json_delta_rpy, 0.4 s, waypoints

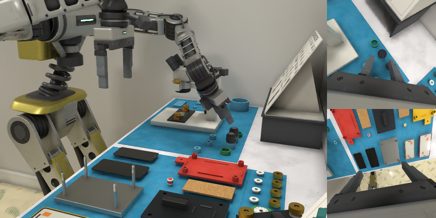R 380 -300 1037, 0 0 -100, 0 -100 0, 110. L 578 102 836, 40 40 -82, 70 -72 -1, 40. Base. Camera 774 -1021 1211, -34 89 -30, 93 36 1

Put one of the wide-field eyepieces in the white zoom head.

{"right": {"position": {"x": -0.1, "y": 0.2, "z": 0.0}}, "left": {"position": {"x": 26.2, "y": 22.1, "z": -55.2}, "rotation": {"roll": -0.4, "pitch": -0.6, "yaw": 1.1}}, "base": {"forward": 0.1, "left": 0.0, "turn_left": 0.0}}
